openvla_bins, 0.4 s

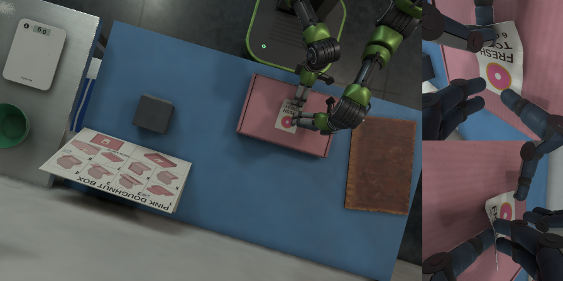R 296 -135 1289, -22 75 62, -18 59 -78, 0, tips 0 -5 145, 12 9 146, -12 9 146. L 298 -61 1276, -65 -3 76, 70 35 62, 16, tips 0 17 146, 12 -16 146, -12 -15 146. Base. Camera 1377, 0 -3 -100

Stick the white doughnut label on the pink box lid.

128 128 130 131 129 128 0 128 128 128 128 128 128 128 128 128 115 127 146 128 128 128 32 128 128 128 128 128 128 128 128 128 128 128 128
